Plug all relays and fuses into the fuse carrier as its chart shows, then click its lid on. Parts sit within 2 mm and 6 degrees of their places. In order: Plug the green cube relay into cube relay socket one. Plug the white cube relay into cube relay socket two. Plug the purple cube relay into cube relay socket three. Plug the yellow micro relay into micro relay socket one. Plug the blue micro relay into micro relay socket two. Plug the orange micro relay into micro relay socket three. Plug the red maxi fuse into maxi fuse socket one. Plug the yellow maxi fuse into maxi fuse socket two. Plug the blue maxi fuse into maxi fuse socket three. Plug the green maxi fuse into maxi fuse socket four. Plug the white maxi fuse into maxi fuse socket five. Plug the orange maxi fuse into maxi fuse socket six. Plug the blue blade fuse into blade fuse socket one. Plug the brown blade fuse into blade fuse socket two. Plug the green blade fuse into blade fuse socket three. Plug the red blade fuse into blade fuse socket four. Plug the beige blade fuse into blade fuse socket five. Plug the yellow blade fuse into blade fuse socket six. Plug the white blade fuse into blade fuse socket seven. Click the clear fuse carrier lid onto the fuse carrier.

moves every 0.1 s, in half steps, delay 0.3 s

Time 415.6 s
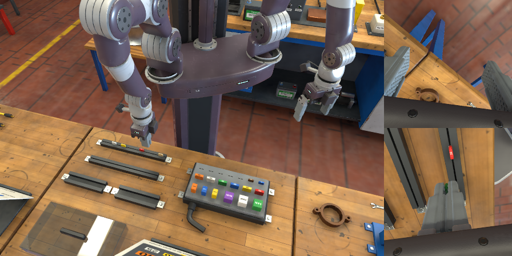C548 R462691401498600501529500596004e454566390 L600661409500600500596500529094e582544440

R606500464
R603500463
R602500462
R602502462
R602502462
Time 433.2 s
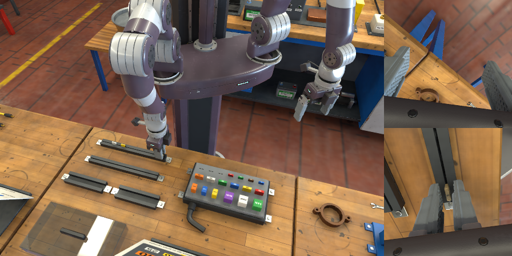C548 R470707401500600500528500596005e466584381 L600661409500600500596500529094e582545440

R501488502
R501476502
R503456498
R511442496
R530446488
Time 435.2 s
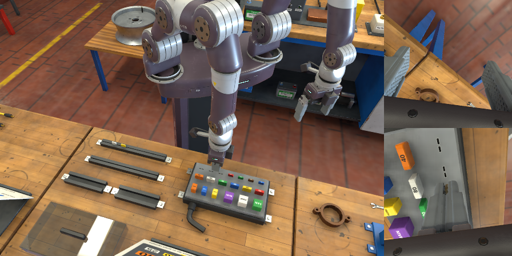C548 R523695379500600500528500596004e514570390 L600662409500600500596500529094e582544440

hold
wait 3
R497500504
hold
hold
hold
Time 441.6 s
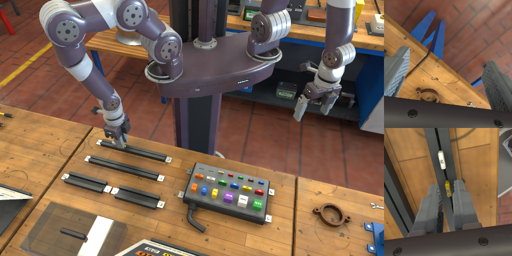C548 R432705412501600500528500596018e421579406 L600661409500600500596500529094e582544440

R503498501500500500482
hold
hold
hold
R501496502
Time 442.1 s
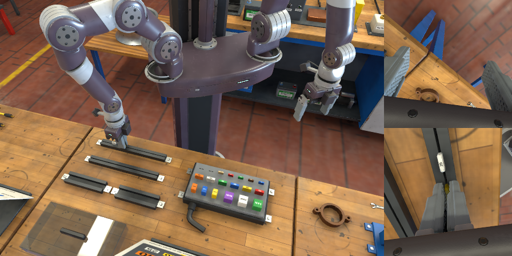C548 R432706412501600500528500596004e420581406 L600661409500600500596500529094e582544440

R501486502
R500472500
R506456499
R518444495
R536448487
R559458479
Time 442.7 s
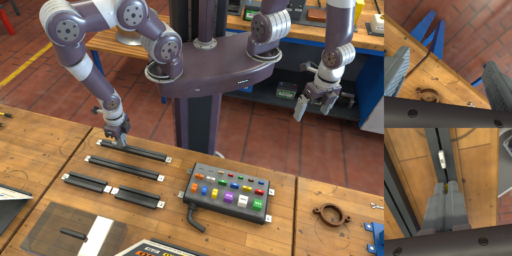C548 R432702412500600500529500596004e421578406 L599661409500600500596500529094e582544440

R581472469500500500500
R596484463
R603494459
R604498461
R605500462
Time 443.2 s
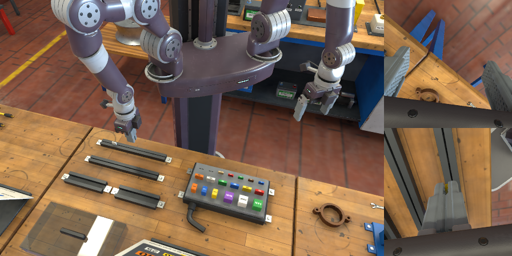C548 R447691407499600501529500596004e436566399 L600661409500600500596500529094e582544440

R605500462
R606500460
R607502462
R607504462
R604508461
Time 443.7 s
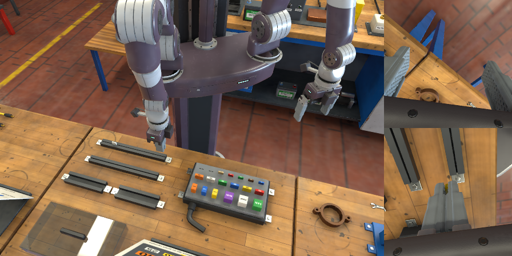C548 R475691396498600500529500596004e472566384 L600661409500600500596500529094e582544440

R598510462
R592512463
R577510469
R559508474
R539506483
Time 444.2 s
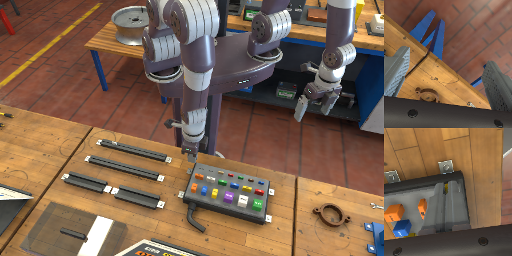C548 R503693386499600500529500596004e500566387 L600662409500600500596500529094e582544440

R525504491e520506496 Le498500501
Re513502495
hold
R500498500
R500498500
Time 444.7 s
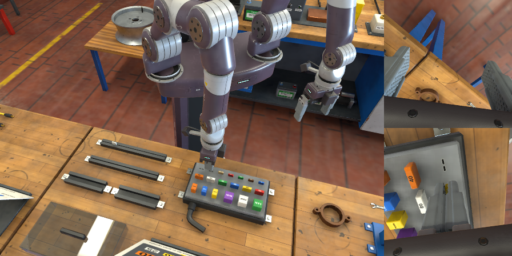C548 R516695381500600500529500596004e510569387 L600661409500600500596500529094e582544440

hold
R500504500
R502508499
R502508499
R503508501
R504508500
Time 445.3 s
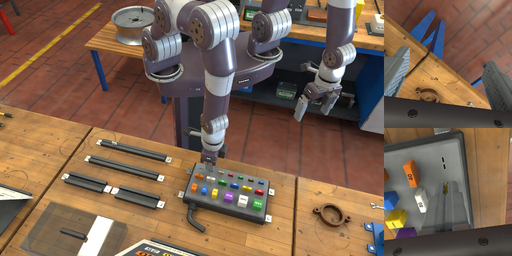C548 R516696380500600500529500596004e511570387 L600662409500600500596500529094e582544440

R504508500
R500510500
R498512501
R497514502
R497518502e501518497
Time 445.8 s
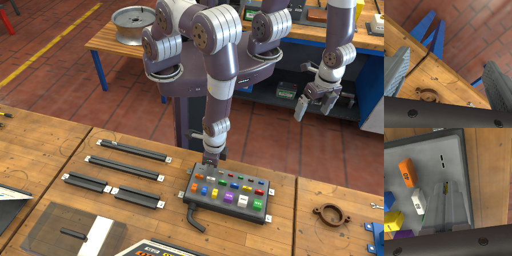C548 R517698380500600500529500596004e512572386 L600661409500600500596500529094e582544440

R498516501e497516504 Le500502500
Re498510505
hold
hold
R498504501
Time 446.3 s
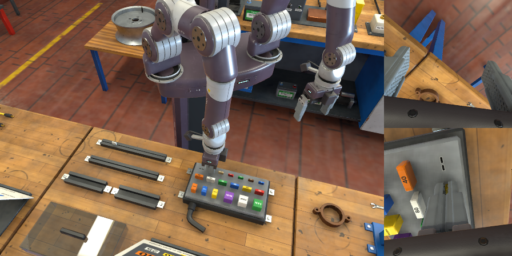C548 R517700380500600500529500596004e512574386 L600661409500600500596500529094e582544440

R498500501500500500514
R498498501
hold
hold
hold
R497488502e501488497 Le498500501
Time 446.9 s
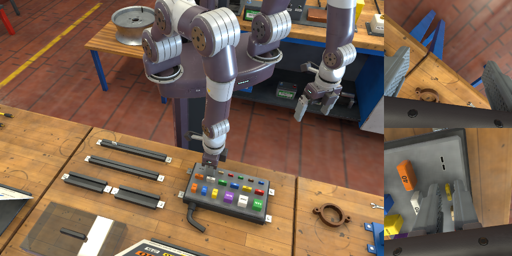C548 R517700380500600500529500596018e511574387 L600662409500600500596500529094e582544440

R490476503e495478498 Le498502501
R468474513500500500503
R443478525500500500508
R418486534
R402496538e437496473 Le498500501
R395502542
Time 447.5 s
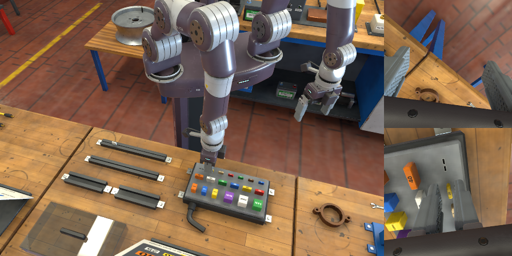C548 R514696381500600500529500596021e509570387 L600662409500600500596500529094e582545440

R395502542
R393502543
R393504543
R394504545
R396504544
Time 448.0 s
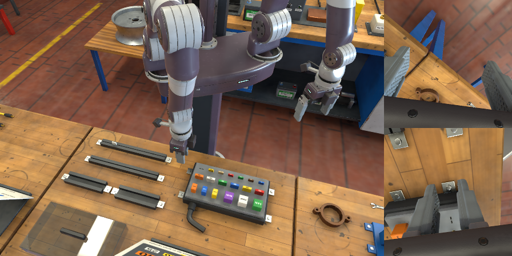C548 R489695390501600500528500596026e490569381 L600662409500600500596500529094e582545440

R395504542
R396504544
R395504542
R395504542
R399504540
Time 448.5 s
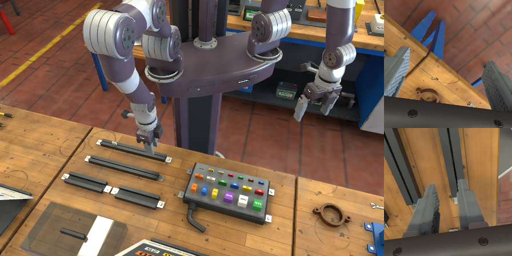C548 R461696401501600500528500596026e452572384 L600661409500600500596500529094e582545440

R407502538
R419502531
R437502523
R459502516
R474500510
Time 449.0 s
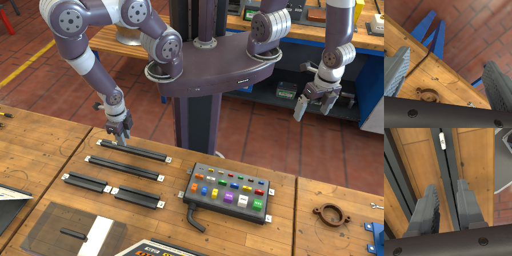C548 R434697412501600499528500596026e424571407 L599661409500600500596500529094e582545440

hold
R497498502
hold
hold
hold
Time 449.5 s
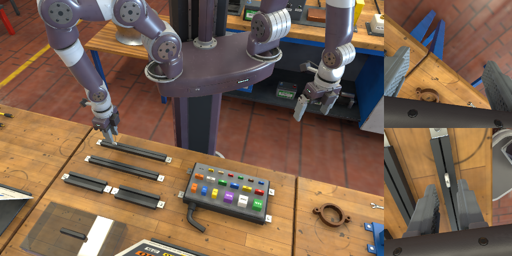C548 R423697415500600500529500596026e419571414 L599661409500600500596500529094e582545440

hold
R502498499
R503498498
R504498500
hold
hold
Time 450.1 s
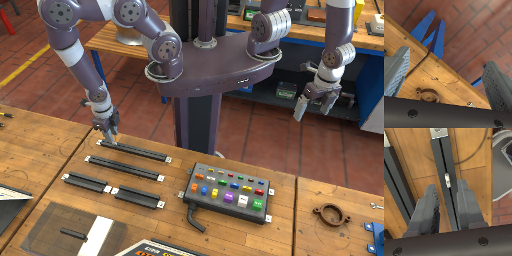C548 R423697415500600500528500596026e419571414 L600661409500600500596500529094e582545440

R500510500500500500497
R500522500500500500492
R503532501
R501536502
R501528502
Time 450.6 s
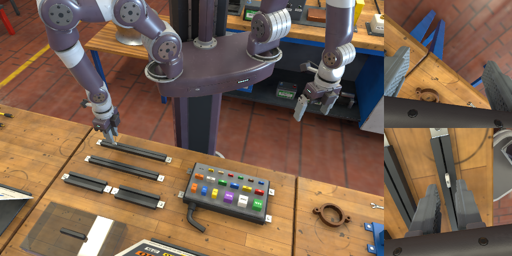C548 R423699415500600500529500596018e418572413 L600661409500600500596500529094e582545440

R500516500
R503506501
hold
hold
R501498502500500500482
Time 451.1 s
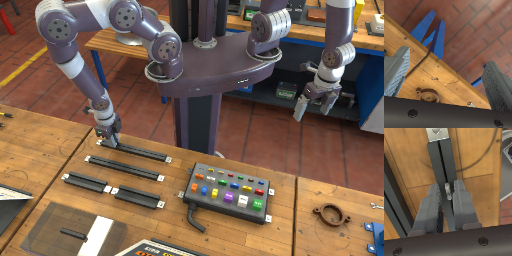C548 R423706415500600500528500596018e415580412 L599661409500600500596500529094e582545440

hold
hold
hold
hold
R502486499
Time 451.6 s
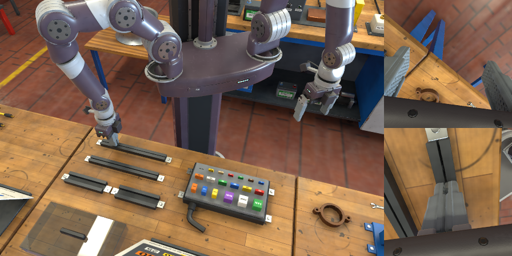C548 R423706415500600500528500596004e415580412 L600661409500600500596500529094e582545440

R502472499
R508456498
R518444495
R538446486
R561458478
R581474469
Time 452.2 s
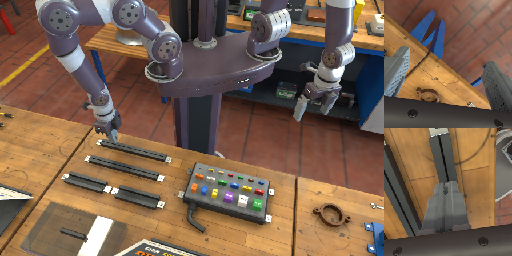C548 R424699414500600500529500596004e418575412 L599661409500600500596500529094e582545440

R596486463
R603492459
R607496459
R608500461
R607500462
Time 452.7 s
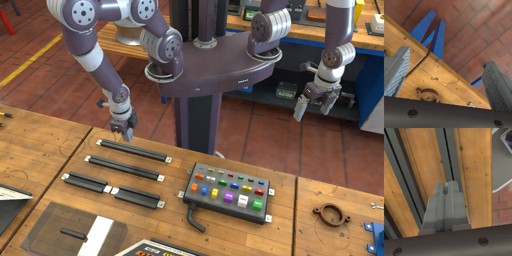C548 R444691407499600501529499596004e433566401 L600661409500600500596500529094e582545440

R607500462
R607502462
R607504462
R604508461
R602510462
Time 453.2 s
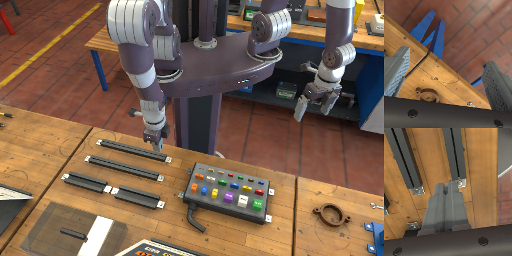C548 R472691396498600501529500596004e468566383 L600661409500600500596500529094e582545440

R594512464e548504508 Le505496493
R578510468
R563508477
R542506486
R525504491
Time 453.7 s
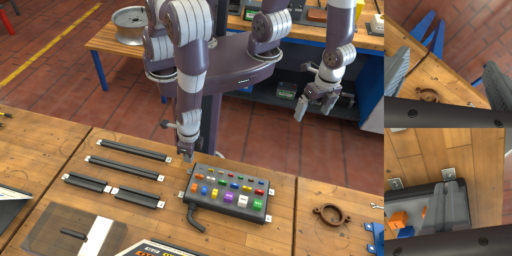C548 R499694386500600501529499596004e497567385 L600662409500600500596500529094e582544440

hold
R502500499
hold
hold
hold
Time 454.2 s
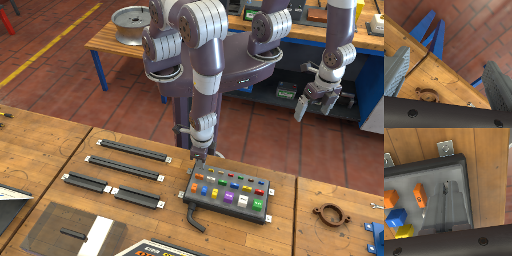C548 R508695383500600500529500596004e505569387 L600662409500600500596500529094e582544439

hold
R497498502
hold
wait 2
R499502503
R501506502
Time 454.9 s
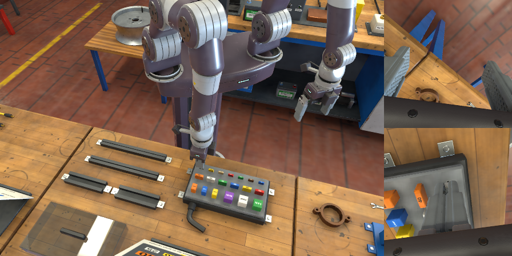C548 R507695383500600500528500596004e504569387 L600662409500600500596500529094e582544439

R503508501
R504508500
R505508502
R504508503
R503510501
R499510503
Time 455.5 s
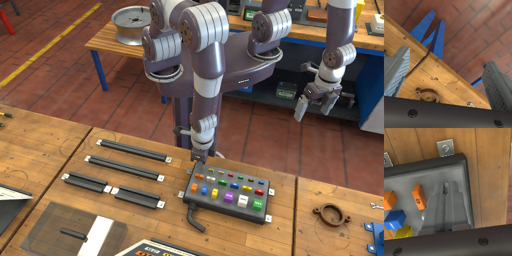C548 R508697383500600500529500596004e505571386 L600662409500600500596500529094e582544439

R497512502
R497516502
R499518503
hold
hold
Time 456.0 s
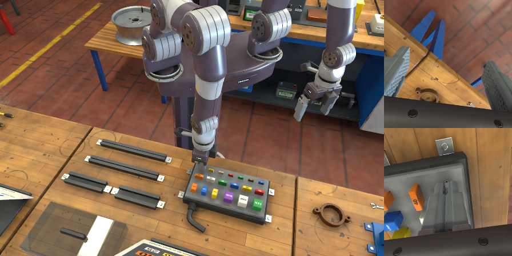C548 R509698383500600500528500596004e506572385 L600661409500600500596500529094e582544439

hold
R498504501
R498500501500500500514
hold
hold
